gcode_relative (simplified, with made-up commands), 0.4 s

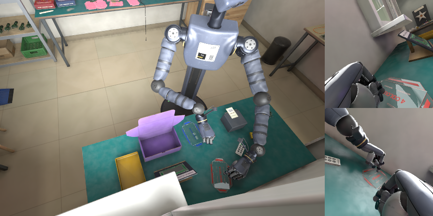R 577 120 832, 31 28 -91, 80 44 41, 0, tips 21 44 80, 17 48 125, 6 44 75, -10 41 66, -22 39 60. L 741 222 812, 33 -46 -82, -75 39 -53, 0, tips 22 -44 80, 18 -48 125, 6 -44 74, -10 -40 66, -22 -39 60. Base. Camera 1010 -158 1784, -54 -5 -84, -18 98 6

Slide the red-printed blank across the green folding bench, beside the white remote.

T2 G91 G1 X-1.8 Y-1.6 Z-26.1
